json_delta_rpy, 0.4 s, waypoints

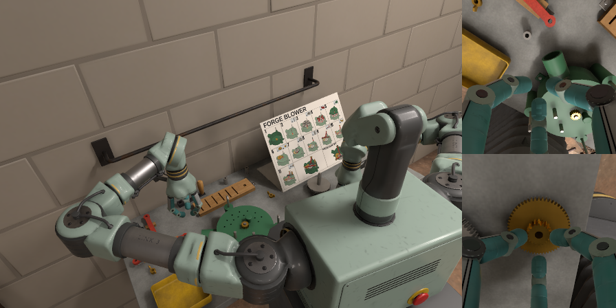R 392 -262 53, 1 0 -100, -95 31 0, 29, tips 0 -23 146, 19 11 146, -20 11 146. L 422 307 199, 1 0 -100, 98 -21 1, 19, tips 0 17 146, 15 -9 147, -15 -9 146. Base. Camera -255 320 876, 78 -20 -59, -32 -94 -10

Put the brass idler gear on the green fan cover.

{"right": {"position": {"x": -0.2, "y": -0.7, "z": -26.3}, "rotation": {"roll": 0.3, "pitch": 0.5, "yaw": 0.0}, "grip": 0.32, "thumb": {"thumb_x": 0.0, "thumb_y": -8.0, "thumb_z": 0.0}, "index": {"index_x": 8.0, "index_y": 4.0, "index_z": 0.0}, "middle": {"middle_x": -7.0, "middle_y": 4.0, "middle_z": 0.0}}, "left": {"position": {"x": -0.2, "y": -0.1, "z": 0.1}, "grip": 0.14, "thumb": {"thumb_x": 0.0, "thumb_y": 0.3, "thumb_z": -0.2}, "index": {"index_x": -0.6, "index_y": 0.1, "index_z": -0.8}, "middle": {"middle_x": 0.1, "middle_y": -0.3, "middle_z": -0.4}}}
